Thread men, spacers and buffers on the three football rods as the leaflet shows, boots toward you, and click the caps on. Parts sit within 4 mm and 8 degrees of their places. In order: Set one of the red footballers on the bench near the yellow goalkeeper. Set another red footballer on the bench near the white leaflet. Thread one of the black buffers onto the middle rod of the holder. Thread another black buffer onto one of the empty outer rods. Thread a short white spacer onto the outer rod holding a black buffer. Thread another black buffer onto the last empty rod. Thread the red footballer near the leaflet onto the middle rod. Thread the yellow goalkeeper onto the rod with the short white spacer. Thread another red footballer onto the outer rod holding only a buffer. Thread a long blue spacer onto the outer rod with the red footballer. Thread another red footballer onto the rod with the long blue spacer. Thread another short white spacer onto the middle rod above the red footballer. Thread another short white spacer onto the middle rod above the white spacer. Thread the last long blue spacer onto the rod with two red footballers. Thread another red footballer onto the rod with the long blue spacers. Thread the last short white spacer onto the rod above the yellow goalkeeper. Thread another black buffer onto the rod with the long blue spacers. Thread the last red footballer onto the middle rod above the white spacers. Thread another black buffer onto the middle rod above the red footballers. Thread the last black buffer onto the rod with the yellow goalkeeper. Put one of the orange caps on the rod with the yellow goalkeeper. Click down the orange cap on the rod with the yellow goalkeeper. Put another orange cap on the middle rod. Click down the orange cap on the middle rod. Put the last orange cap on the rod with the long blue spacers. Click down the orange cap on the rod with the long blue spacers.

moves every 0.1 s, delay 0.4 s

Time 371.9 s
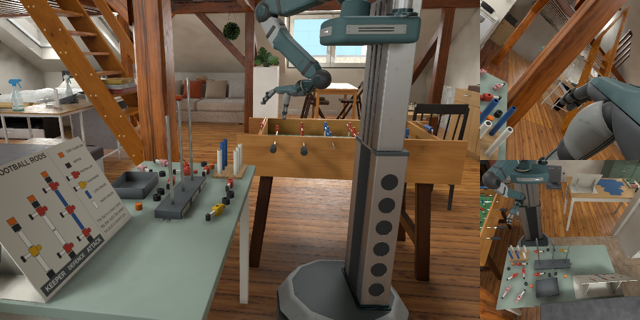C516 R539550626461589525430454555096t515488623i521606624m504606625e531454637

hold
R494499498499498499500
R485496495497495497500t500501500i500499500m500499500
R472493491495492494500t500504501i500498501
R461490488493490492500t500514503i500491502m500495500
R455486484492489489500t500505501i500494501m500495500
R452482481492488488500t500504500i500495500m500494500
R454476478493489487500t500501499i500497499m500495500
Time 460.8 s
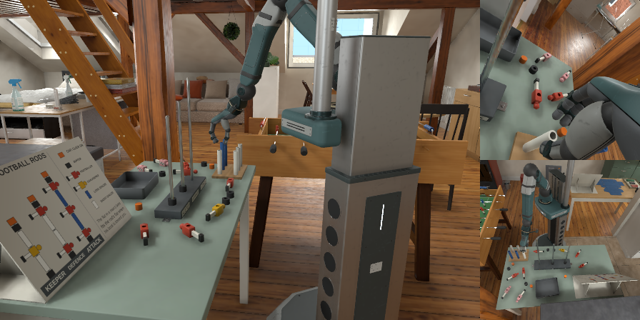C516 R483579608500600500416500554034t515523624i521571625m504571625e541447575

R497525514500502500500
R499528508
R500529503
R500528501
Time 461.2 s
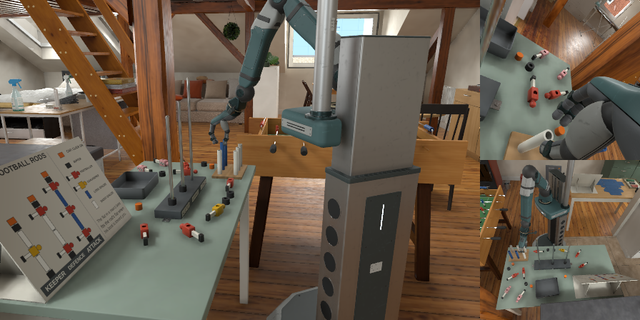C516 R482583613500600500417500556034t515523624i521571625m504571625e539451579

R501527500t500505500i500495500m500495500
R501523500
R500517500t500505500i500495500
R500509500t500504500i500495500m500495500
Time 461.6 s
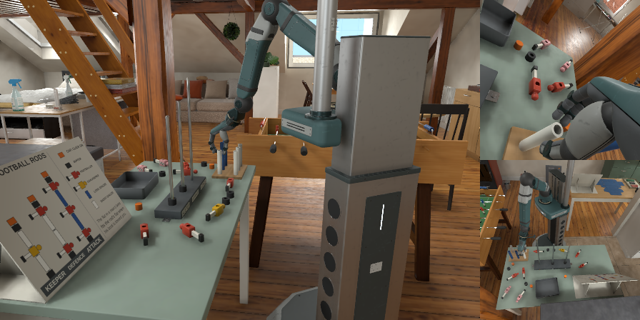C516 R481595615500600500418501557034t515523624i521571625m504571625e533460584

Rt500504500i500495500
Rt500504500i500495500m500495500
Rt500504500i500495500m500495500
Rt500504500i500494500m500495500
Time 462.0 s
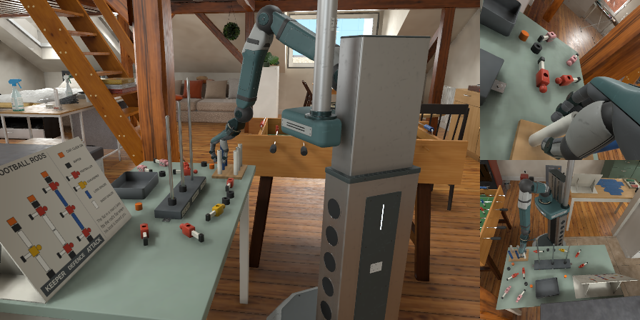C516 R481603615500600500418500557023t515528624i521565625m504566625e529466587

Rt500499500i500500499m500495500
Rm500495500
Rt501509498i500494498m500499499
Rt501517495i499489497m500498498
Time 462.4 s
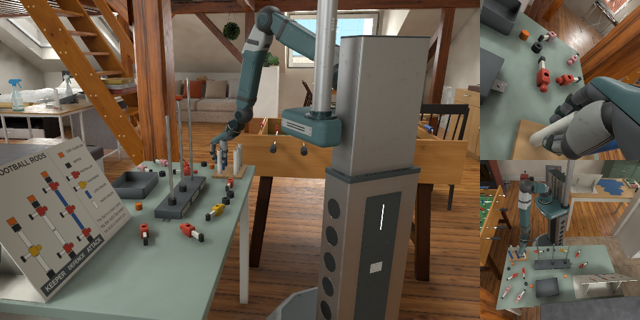C516 R481603615500600500418500557015t515531625i521561626m504560625e529466587

Rt501514496i499491498m500500498
R501498500t501514495i499490497m500497498
R501488500t501514496
R500477500i499489496m500495498
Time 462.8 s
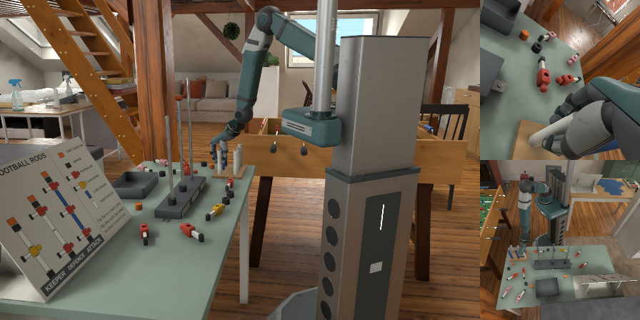C516 R481603615500600500418500557013t515532625i521560625m504559625e529466587

R500468497
R500463493500499500500i499488496
R498458484500496500500t502515495
R496455475500494500500
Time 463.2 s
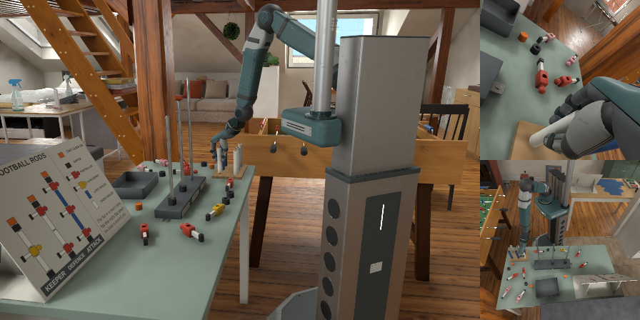C516 R482596615500600500418500557012t515533624i521560625m504559625e531462585

R495455466500493500500t502517495
R495456462500492500500t502518494i499487495
R494457459500491499500i499486495m501495498
R493458458499491499500
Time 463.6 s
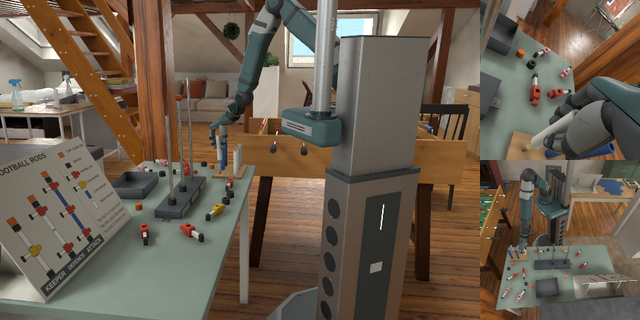C516 R481581609500600500415500553011t515533624i521559625m504559625e539449576

R492460457499490500500
R491461456500490500500
R490461456500490500500
R489461455499490500500
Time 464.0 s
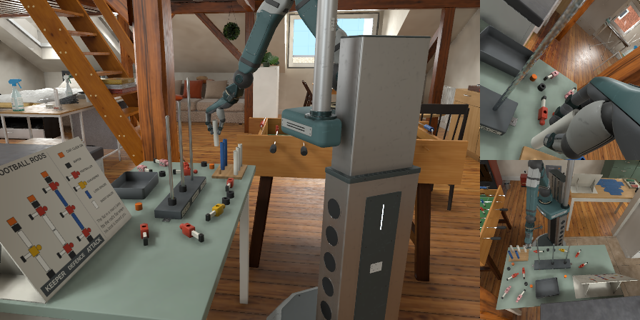C516 R478563593500600500409500542011t515533624i521559625m504559625e550437563

R486462454499489500500
R485463454500489499500
R483464454500489499500
R481465454499489500500
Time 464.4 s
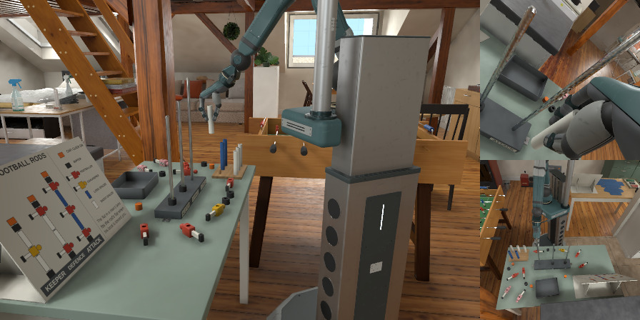C516 R474547576500600501404500528011t515533624i521559625m504559625e562431553

R478467453499490500500
R476469453499490500500
R474471453500490500500
R473474453500490500500
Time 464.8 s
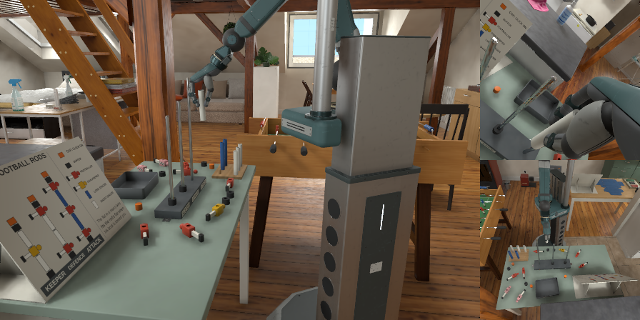C516 R467531558500600501401500513011t515533624i521559625m504559625e568429548

R473479454500491500500
R474485457499492501500
R478496465499494501500
R484507474499496501500
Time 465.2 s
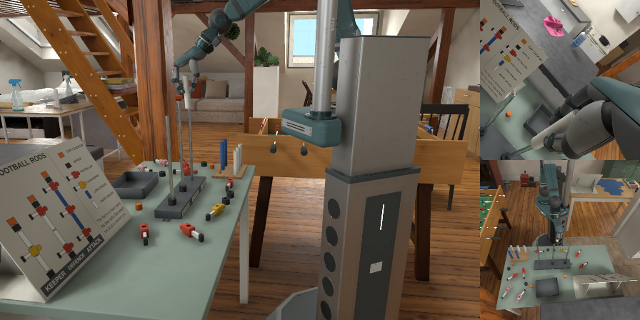C516 R456519540501600501400501498011t515533624i521559625m504559625e565429545

R492515485500498500500
R497517494500499500500
R500512498
hold
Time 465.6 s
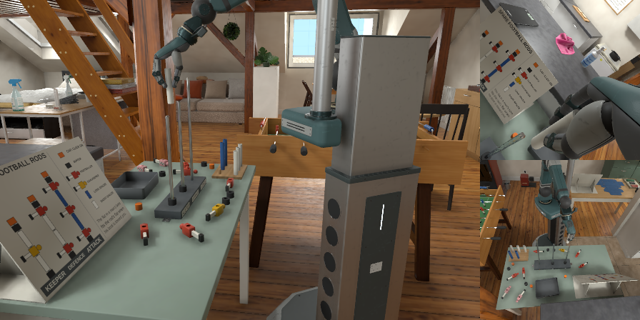C516 R447517526501600500401501489011t515533624i521559625m504559625e557432542

R501500500500500501500
hold
hold
R500500500
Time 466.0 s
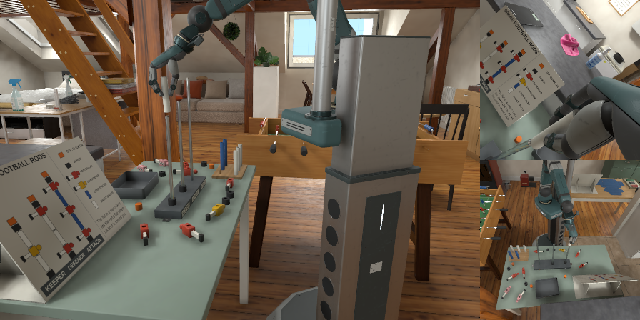C516 R446522524501600500401501488011t515533624i521559625m504559625e554433541

R500501499
R500503498
R500504498
R500505498500499500500
R500505499
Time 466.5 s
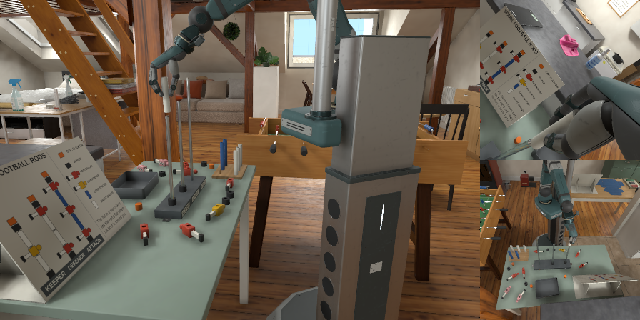C516 R446522524500600500401500488011t515533624i521559625m504559625e554433541

R500505499
R500505500
R500505500
R501505500
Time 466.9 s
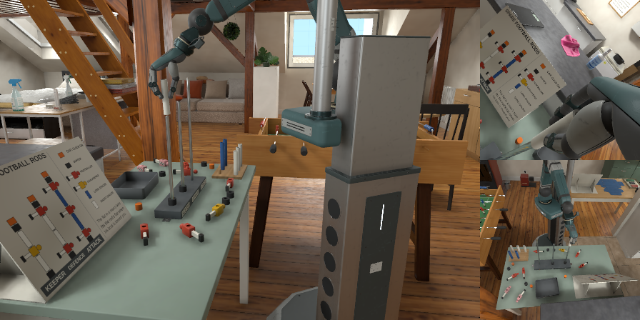C516 R446524523500600500401500487011t515533624i521559625m504559625e553434541

R501505500t503518494i499486494m500496498
R500505500
R500504500
R500502500t503515495i500488495m500497499
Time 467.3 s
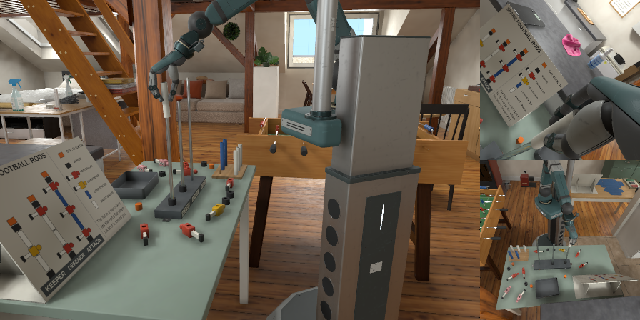C516 R446526523500600500401500487011t515533624i521559625m504559625e552434541

Rt502512497i500489497m500498500
hold
hold
R500507502
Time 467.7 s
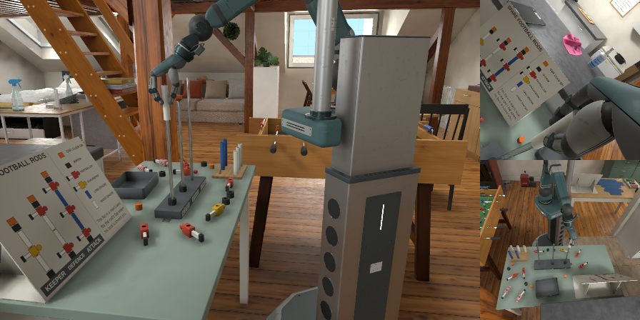C516 R446528523500600500401500487011t515533624i521558625m504559625e552435540

R501514504499501500500
R500515503497504500500
R500513502495507499500
R500513502493511499500
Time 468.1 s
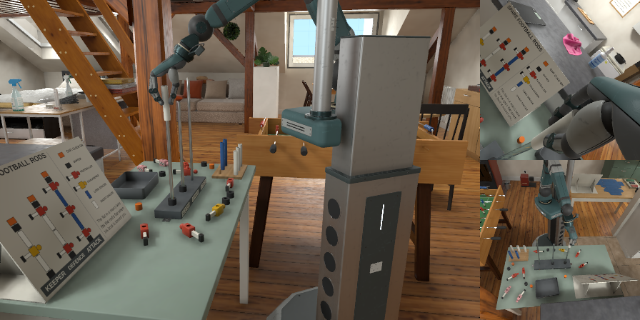C516 R446529523500600500401500487011t515532625i522558626m504559625e551435540

R501515503490513500500
R501517503489515501500
R501518502489515501500
R501518502489515501500
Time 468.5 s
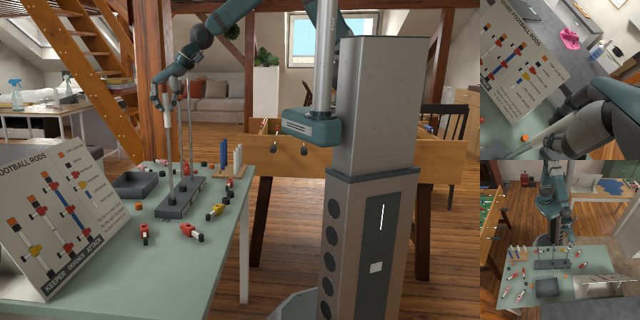C516 R446535524501600494400500497011t515532625i522558626m504559625e549436541

R501518502489515502500
R501519502488514503500
R501520502489513503500
R501518502490511503500
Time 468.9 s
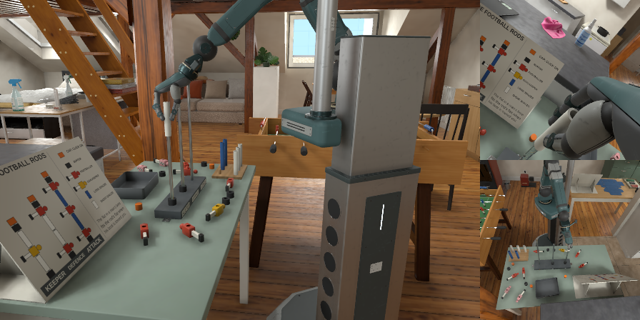C516 R446542524496598478402500518011t515532625i522558626m504559625e546437541

R501516502492509503500
R501521501495505502500
R501529500498502501500t503514496i499489496
R500539500
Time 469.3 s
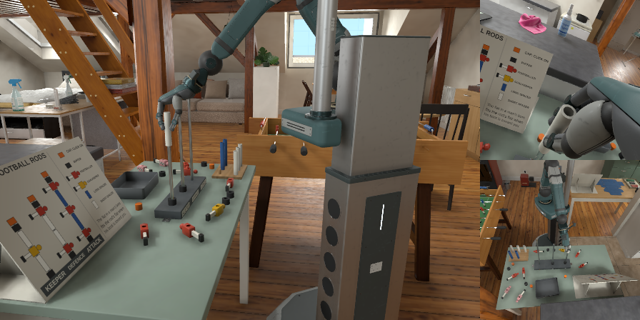C516 R446550524486593465407500537011t515532625i522558626m504559625e543440541

R500547500
R500553500
R500554500i498488495
R501549500t502514495
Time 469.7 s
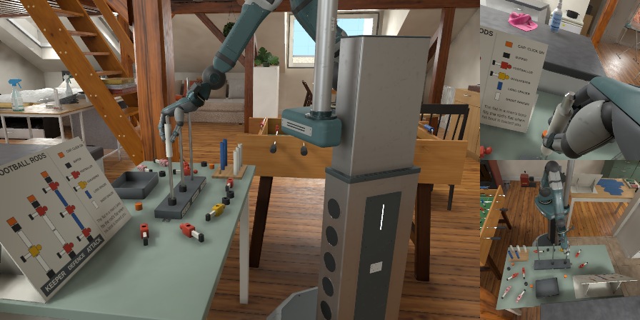C516 R446562525483591462409500541011t516532625i522558626m504559625e535445541

R501542500t502515495
R501531500t502516495i499488495m501497499
R500521500t502517495i499487494
R501510500t502517494i499486494
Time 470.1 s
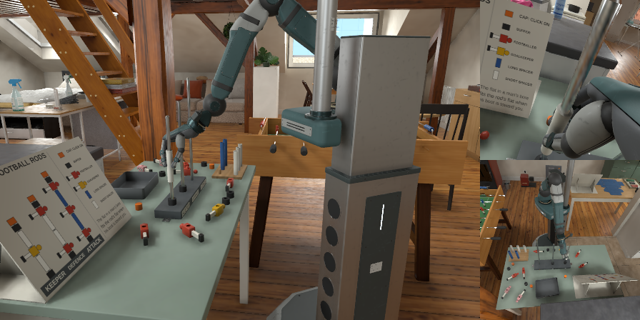C516 R446583525483591462409500541011t516532625i521558626m504559625e522458539

R501503500t501513496i499490496m500498499
Rt500505499i500497499m500499500
Rt500499500i500501500m500501500
Rt500497500i500503500m500503500
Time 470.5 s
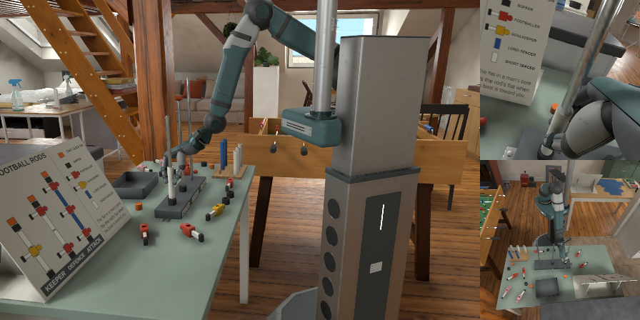C516 R446593525483591462409500541011t516532625i521558625m504559625e517466539

Rt500495500i500504500m500505500
Rt500489499i500513499m500513500
Rt500492500i500511500m500510501
Rt499495500i500507500
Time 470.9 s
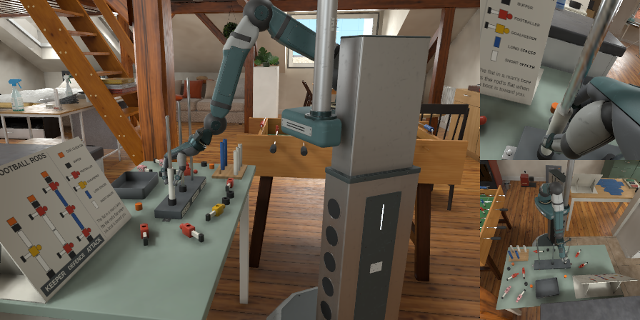C516 R446593525483591462409500541016t516530625i521561626m504561625e517466539

Rt499500500
hold
Rt500501500
hold
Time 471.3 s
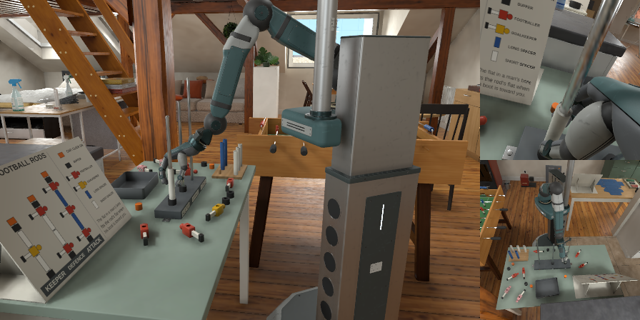C516 R446593525483591462409500541034t515522624i521571625m504571626e517466539

hold
R504497510500502500500
R508495519500503500500
R510494519502501501500
R510495514505498502500
R511496509506496503500
R514497505506495503500t500498500i500502500m500502500
R521497502507493503500
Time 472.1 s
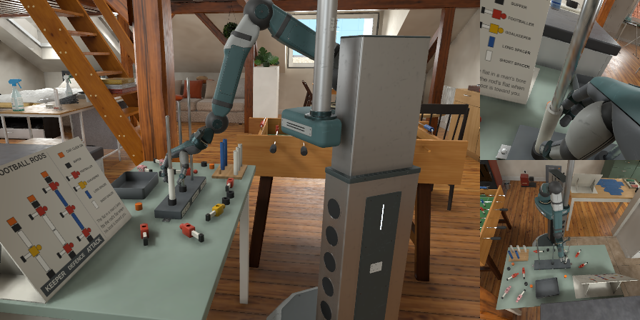C516 R448592529481591462410500543034t515522625i521571625m504571626e518463542

R528498500507492502500t500496500i500503500m500503500
R531500505506495501500
R529501514504499500500t500497500i500503500m500503500
R525503529502504498500
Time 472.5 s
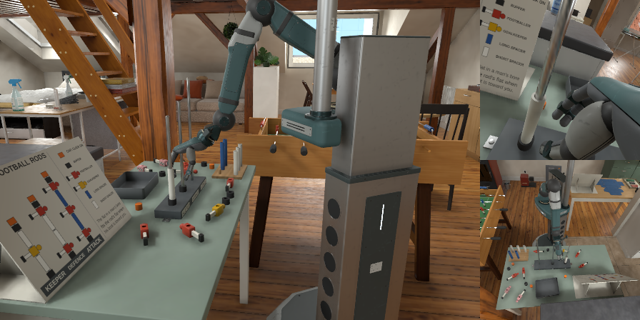C516 R455590533480593470407492536037t515521625i521573625m504573626e520461543

R521503543500510496500
R516504552499513496500
R513504555498515496500
R511505556497516496500
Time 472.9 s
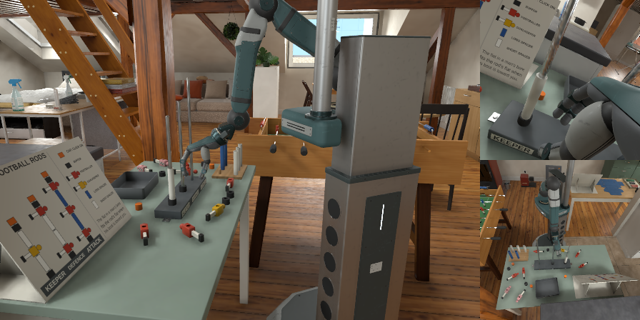C516 R466590537480595475406489532042t515518625i521575625m504575626e522458546

R508505558497517497500
R504506559497517498500
R499506559497516498500
R492505558498515499500
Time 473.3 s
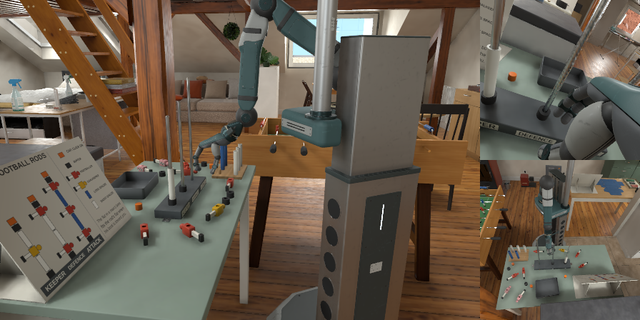C516 R473592557481595477413495550044t515518625i521576625m504576626e524457558

R487505558498513499500
R482505556498512499500
R478505554498510499500
R474505552499508499500
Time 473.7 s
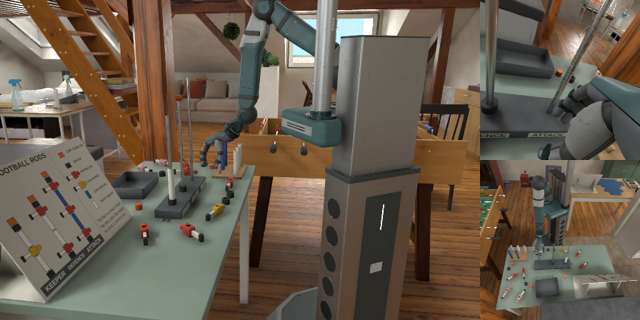C516 R474594581478595477427500569044t515518625i521576625m504576626e525460570

R471506549499507499500
R464506542
R457506533500501499500
R451506519502496499500
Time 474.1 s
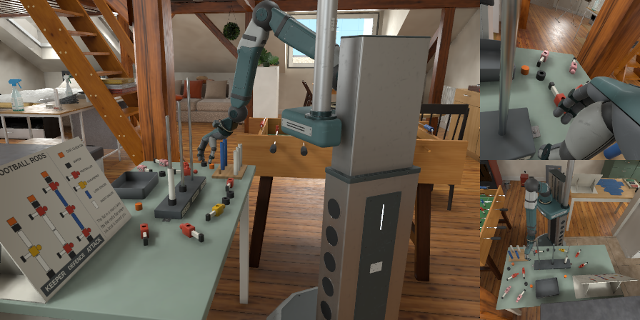C516 R464597605476594477440504580044t515518625i521576625m504576626e526466580

R448506507503493500500
R448505497504491501500
R452504491505490501500
R462503489504492501500
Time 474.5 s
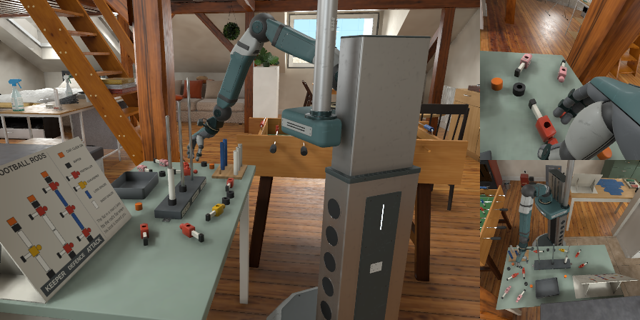C516 R449599619477595477443506582044t515518625i521576625m504576626e521477585

R473502491503494501500
R486501495
hold
hold
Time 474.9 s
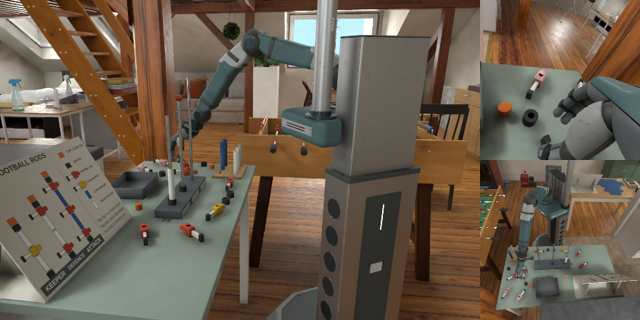C516 R429602618480596480433502574044t515518625i521576625m504576626e515489582

hold
R500500499
hold
R500500499
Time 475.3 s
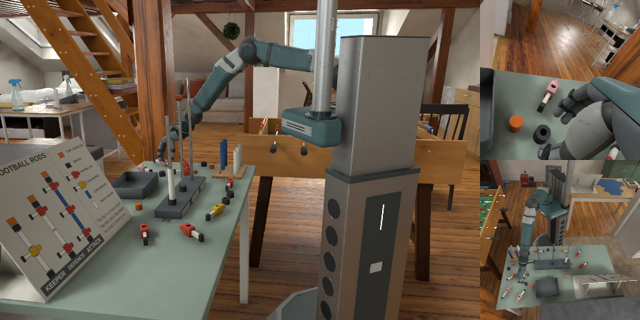C516 R424602617480596481430500572044t515518625i521576625m504576626e514491581

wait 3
R493507503
R487515506
R488524505
R493528503t500506500i500495500m500494500
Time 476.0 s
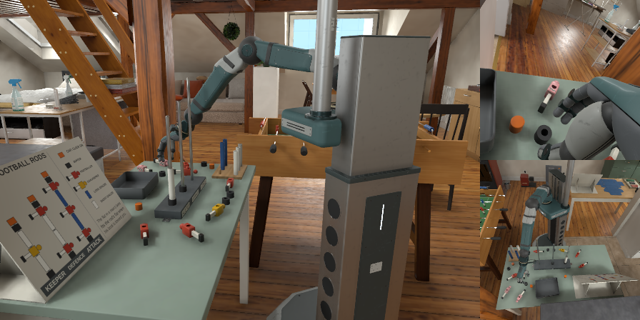C516 R423602616480596481430500572044t515518625i521576625m504576626e514491581

R497525501
R499519501t500506500i500495500m500494500
R500510501t500505500i500495500m500494500
Rt500505500i500495500m500494500
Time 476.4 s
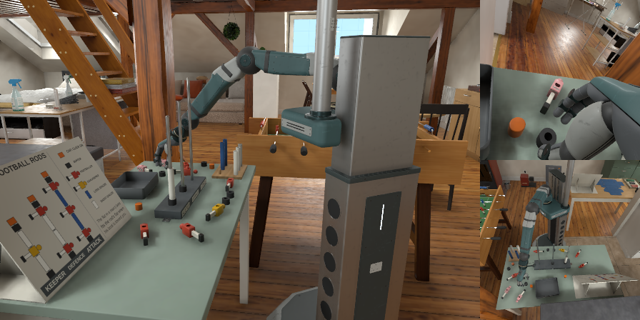C516 R419611618481596480430501572042t515518625i521576625m504575626e512503582

R501500500t500505500i500495500m500494500
Rt500505500i500495500m500494500
Rt500505500i500495500m500494500
Rt500500499i500497500m500499500
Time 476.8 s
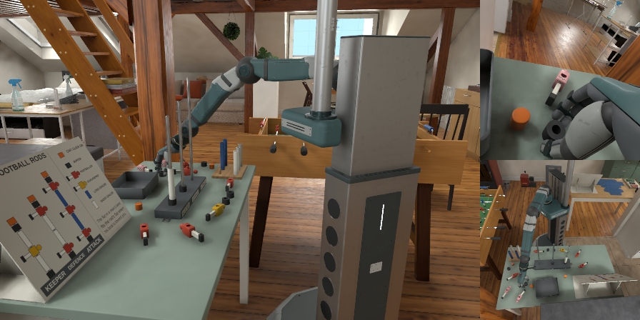C516 R419616618480596480430500572027t515526625i521569625m504567626e512508582

Rt500507498i499497499m500498498
Rt501513496i499494498m500496498
Rt501518495i499491497m500494497
hold
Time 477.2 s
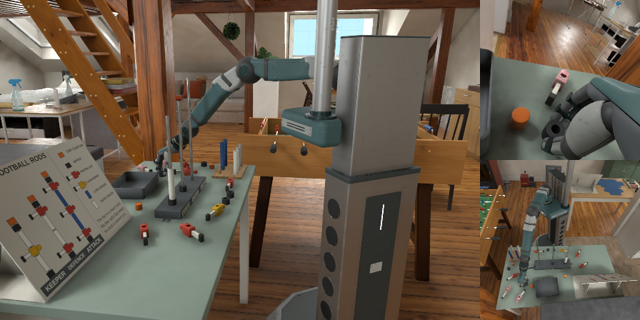C516 R419616618480596481430500572022t515527625i522565626m504563626e512508582

Rt501511497i500493498m500496498
hold
hold
Rm501496499
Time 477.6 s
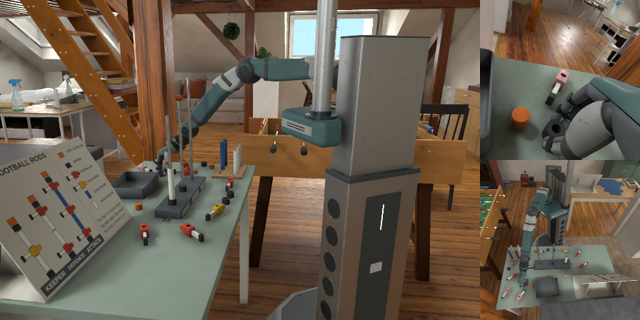C516 R419616618480596481430500572019t515529624i521565625m504563625e512508582

hold
R500499501
hold
hold
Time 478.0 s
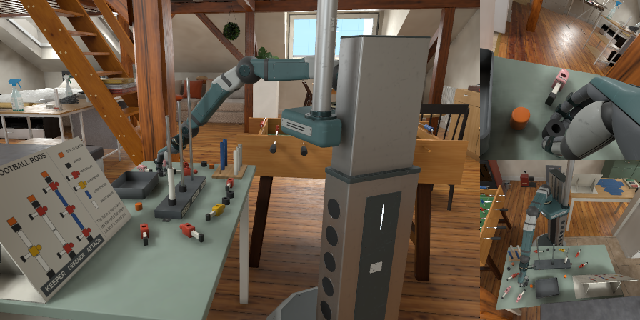C516 R419616618480596481430500572020t515529624i521564625m504563625e512508582

hold
R501489500
R501476499
R502462499
R503454498
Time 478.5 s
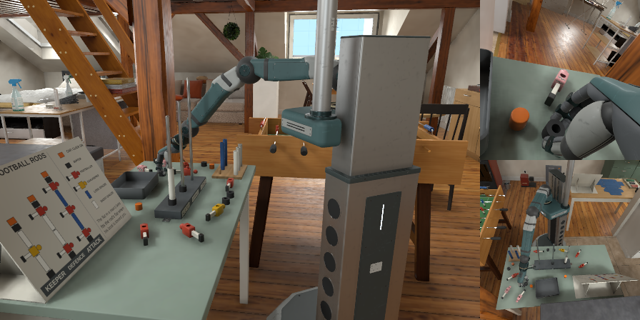C516 R419616619480596481430500572020t515529624i521565625m504563626e512508582

R505448497t500512497
R506446495500499499500
R507446493t500513496i499491497m500495498
R508446493t501515496i499490497m500494498
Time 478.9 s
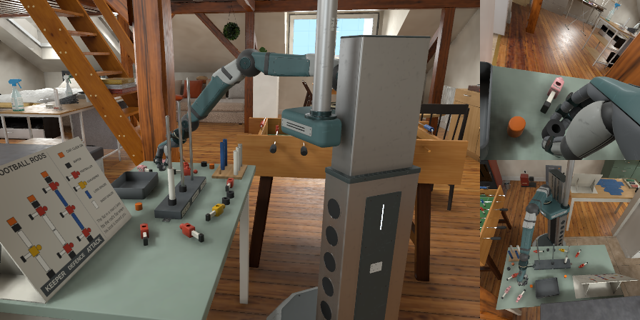C516 R420605618480596481430500572020t515529624i521565625m504563626e513495581

R508446492t501516496
R508446491500499500500
R509446489
R509447488500499500500
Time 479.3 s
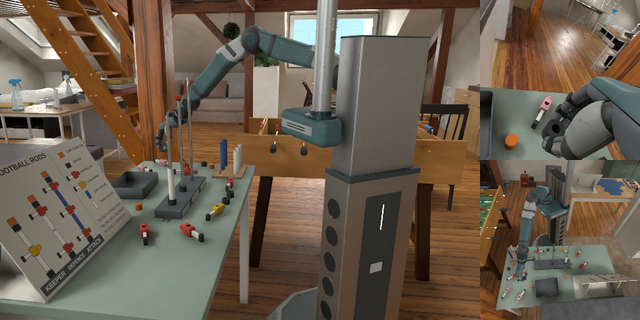C516 R422583616480596481430500571020t515529624i521564625m504563626e519476578

R511448486500499499500
R512448485500498499500
R514449483
R516450482500498500500
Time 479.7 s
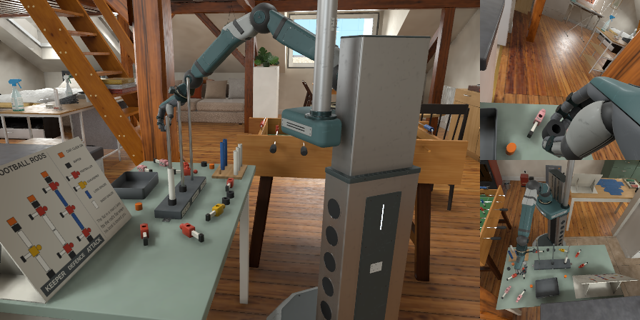C516 R426560612480596481429499570019t515529624i521564625m504563626e527459573

R518452482
R520452481500498499500
R522454480
R523455478499498499500
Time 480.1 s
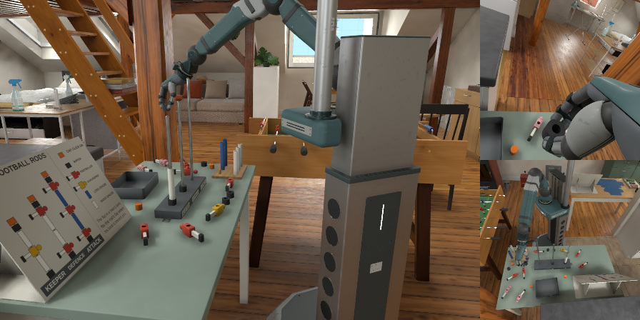C516 R431538606481596480427500569019t515529624i521564625m504563626e538446567

R525456477500498500500
R526459477500497500500
R525466477
R523475478499498499500
